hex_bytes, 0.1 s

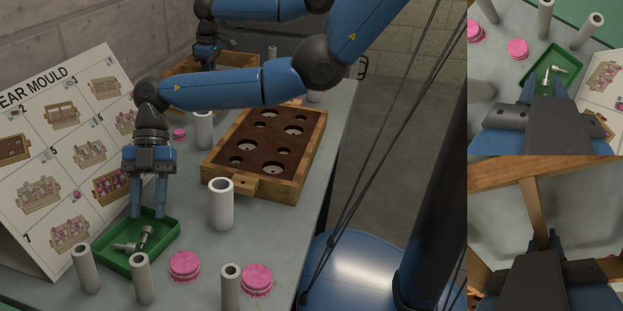R -79 498 1187, 0 100 0, 36 0 93, 19. L -159 494 552, -1 75 -66, -100 1 3, 35. Base. Camera 555, 0 55 83, 100 0 0

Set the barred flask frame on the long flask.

77E7C0720800800800FFC7CB7E57957FA73E84CA0F800800800
